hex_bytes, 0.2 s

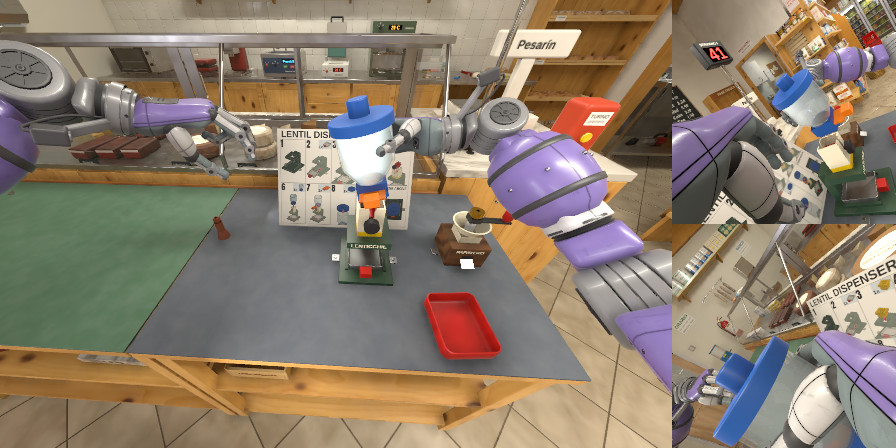R 50 155 391, -87 12 -48, -45 19 87, 96, tips 13 -8 124, 20 105 124, 3 101 125, -13 102 122. L -176 177 365, 43 88 19, -80 47 -36, 43, tips 15 -18 124, 24 -76 126, 7 -76 125, -10 -41 66. Base. Head 0 41. Camera 497, 0 66 75, 100 0 0

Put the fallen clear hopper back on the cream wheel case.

7C987C70087B8E87BB2837FE7EF7FE8008008008008008008008008008008008008008008008AD800800800800800800800800800800800800800800800800800
